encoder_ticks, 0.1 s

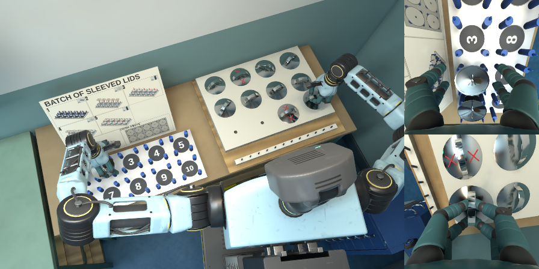R joints 64 56 -69 93 80 -87 29, 498 -280 926, 0 9 -100, 100 9 1, 0, tips 18 -5 129, 19 6 130, -19 5 129, -19 -6 129. L joints 21 110 -54 100 114 -57 1, 317 542 916, 2 -11 -99, -97 -23 1, 88, tips 19 52 131, 19 -52 131, -19 -52 131, -19 52 131. Torso joints 733. Base. Camera -45 227 2057, 36 -3 -93, -10 -100 0
2773,2688,1268,3111,2958,1056,2378,0,18,-5,129,19,6,130,-19,5,129,-19,-6,129,2285,3302,1434,3181,3342,1400,2063,88,19,52,131,19,-52,131,-19,-52,131,-19,52,131,733,0,0,2048

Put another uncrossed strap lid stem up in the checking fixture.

2754,2703,1308,3124,3087,1110,2365,0,18,12,120,19,-20,113,-19,-19,114,-19,17,114,2327,3268,1462,3221,3444,1346,2059,88,19,52,131,19,-53,131,-19,-52,131,-19,52,131,732,0,0,2048
